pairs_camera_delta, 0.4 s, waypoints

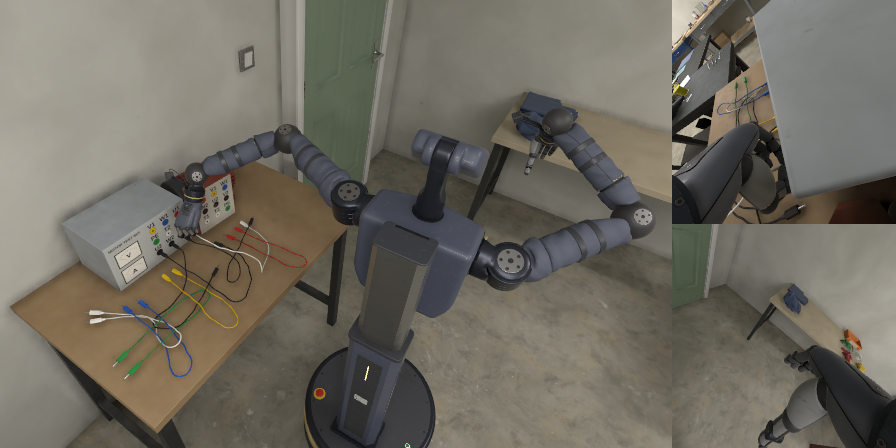R 615 -195 1314, -7 73 68, 49 -57 66, 96, tips 15 -12 123, 21 106 124, 4 106 125, -13 107 122, -28 104 102. L -495 31 1421, -1 60 80, 36 -75 56, 0, tips 16 -37 107, 19 -52 108, 7 -45 63, -10 -43 56, -22 -42 51. Base. Camera 1107, 7 -73 -68

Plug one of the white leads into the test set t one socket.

R: position x=-1 y=+0 z=+0 thumb thumb_x=+0 thumb_y=+0 thumb_z=+0 | L: position x=-10 y=-6 z=+5 rotation rx=+0.0 ry=-0.3 rz=-0.2 thumb thumb_x=+6 thumb_y=-28 thumb_z=-21 index index_x=+6 index_y=+24 index_z=-22 middle middle_x=+0 middle_y=+1 middle_z=+0 ring ring_x=+0 ring_y=-1 ring_z=-1 little little_x=+0 little_y=+0 little_z=+0 | base forward=+0 left=+0 turn_left=+0.0
